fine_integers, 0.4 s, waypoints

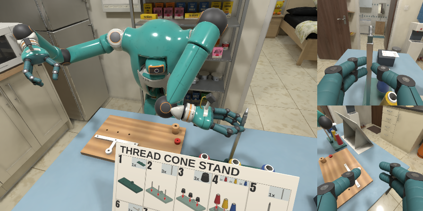R 556 -264 1127, 48 69 -53, 82 -57 0, 34, tips 0 -26 146, 12 25 147, -12 25 147. L 527 419 1031, -11 97 -22, 99 11 0, 4, tips 0 9 144, 12 -12 146, -12 -12 146. Base. Camera 962 313 1409, -75 -27 -60, -30 95 -4
55564,-26409,112742,-21409,-11251,-11801,3413,0,-2633,14589,1152,2500,14654,-1152,2481,14657,52658,41906,103100,-12769,-14317,-10203,384,0,919,14442,1151,-1184,14600,-1152,-1165,14611,0,0,0

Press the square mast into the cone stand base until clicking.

55555,-26413,112723,-21412,-11252,-11803,3417,0,-2629,14595,1152,2460,14691,-1152,2507,14691,52453,41831,102223,-12758,-14318,-10197,0,0,-1194,13238,1152,624,13766,-1151,811,13713,-2,-2,0
